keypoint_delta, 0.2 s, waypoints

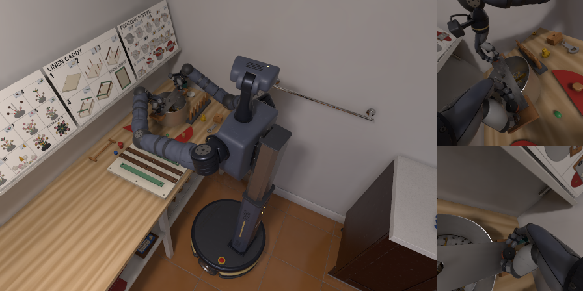R -188 1091 1455, 0 100 0, -50 -1 87, 35, tips 15 23 124, 23 73 125, 6 72 125, -10 41 66, -21 39 59. L -289 1091 1220, 0 100 0, -42 0 -91, 35, tips 16 -22 124, 23 -72 125, 6 -73 125, -9 -40 66, -21 -39 59. Base. Camera 2090, 5 75 66, 100 -7 0

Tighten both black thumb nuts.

R503500500501500510501501485t501509499i500495500m500495499r500500498l500500499 L500500499514500507484500493t500490498i500505499m500505499r500500498l500500499 B500500500
